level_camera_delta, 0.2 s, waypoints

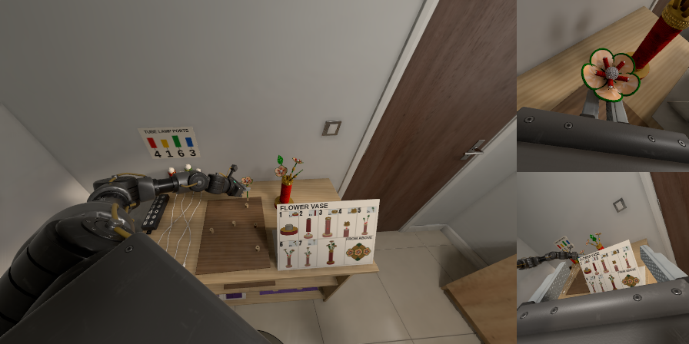R 602 356 64, -43 7 90, 86 33 38, 110. L -60 638 603, 57 65 50, 66 0 -75, 11. Base. Head 33 41. Camera 808, 0 66 75, 100 0 0

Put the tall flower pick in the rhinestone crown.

R500500500 L528451483500500500489 B500500500 E499500
